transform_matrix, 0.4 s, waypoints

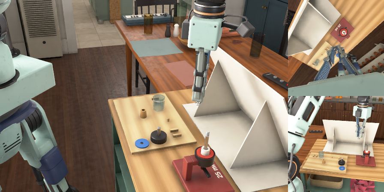R 576 169 223, -1 0 -100, 20 -98 -1, 13. Base. Camera 770 -431 566, -43 75 -50, 87 50 1
matrix: 0.980 0.198 -0.010 0.576 0.198 -0.980 0.004 0.169 -0.009 -0.006 -1.000 0.223; gripper: 0.013
base: 0.000 0.000 0.000

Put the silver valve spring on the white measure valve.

matrix: 0.980 0.197 -0.006 0.623 0.197 -0.980 0.002 0.123 -0.005 -0.003 -1.000 0.216; gripper: 0.008
